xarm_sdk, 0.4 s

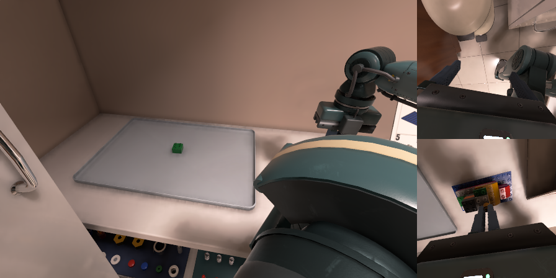R 97 -557 898, 0 0 -100, -89 -46 0, 8. L 133 283 528, 0 13 -99, 13 -98 -13, 110. Base. Head -50 36. Camera 86 -67 1207, 52 -62 -58, -77 -64 0
right.set_servo_cartesian([96.6, -556.7, 897.8, 179.9, -0.2, -62.5])
right.set_gripper_position(60)
left.set_servo_cartesian([133.2, 282.9, 528.1, -172.5, -0.7, 7.5])
left.set_gripper_position(850)
base.move(0.0, 0.0, 0.0)
head.move(-49.9, 35.7)

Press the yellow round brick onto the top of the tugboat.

right.set_servo_cartesian([96.3, -556.8, 892.0, 180.0, -0.2, -62.5])
right.set_gripper_position(0)
head.move(-49.9, 35.8)
